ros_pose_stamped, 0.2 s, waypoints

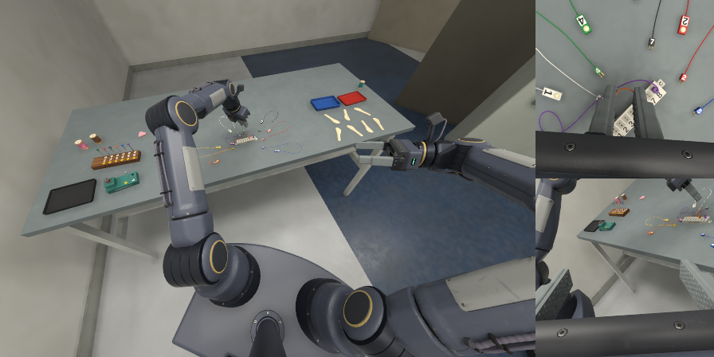R 451 -125 1141, -3 97 -23, 90 -7 -42, 110. L 687 357 936, 34 -13 -93, -23 -97 5, 16. Camera 41 22 1521, 53 17 -83, 31 -95 0
right_pose: {position: {x: 0.4508, y: -0.1245, z: 1.1414}, orientation: {x: -0.658, y: -0.428, z: -0.320, w: 0.531}}
right_gripper: {position: 0.1100}
left_pose: {position: {x: 0.6866, y: 0.3565, z: 0.9362}, orientation: {x: 0.977, y: -0.111, z: 0.178, w: 0.046}}
left_gripper: {position: 0.0163}

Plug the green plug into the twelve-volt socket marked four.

right_pose: {position: {x: 0.4509, y: -0.1245, z: 1.1414}, orientation: {x: -0.658, y: -0.428, z: -0.320, w: 0.531}}
left_pose: {position: {x: 0.6958, y: 0.3638, z: 0.9353}, orientation: {x: 0.984, y: -0.035, z: 0.170, w: 0.028}}
